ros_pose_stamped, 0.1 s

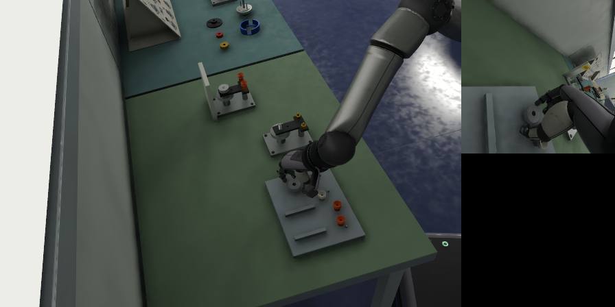R 556 37 28, 0 0 -100, 83 -56 0, 28, tips 12 11 104, 13 67 106, 6 37 62, -8 34 55. Base. Camera 516 628 817, 19 -65 -74, -98 -12 -15
pose: {position: {x: 0.5564, y: 0.0369, z: 0.0284}, orientation: {x: -0.884, y: -0.467, z: -0.001, w: 0.002}}
gripper: {position: 0.0278}
thumb: {thumb_x: 0.0124, thumb_y: 0.0114, thumb_z: 0.1042}
index: {index_x: 0.0125, index_y: 0.0670, index_z: 0.1058}
middle: {middle_x: 0.0055, middle_y: 0.0367, middle_z: 0.0624}
ring: {ring_x: -0.0082, ring_y: 0.0335, ring_z: 0.0555}
base: {forward: 0.0000, left: 0.0000, turn_left: 0.000}

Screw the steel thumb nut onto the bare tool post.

pose: {position: {x: 0.5563, y: 0.0368, z: 0.0280}, orientation: {x: -0.884, y: -0.467, z: -0.001, w: 0.002}}
gripper: {position: 0.0235}
thumb: {thumb_x: 0.0124, thumb_y: 0.0154, thumb_z: 0.1042}
index: {index_x: 0.0125, index_y: 0.0620, index_z: 0.1048}
middle: {middle_x: 0.0055, middle_y: 0.0367, middle_z: 0.0625}
ring: {ring_x: -0.0082, ring_y: 0.0335, ring_z: 0.0551}
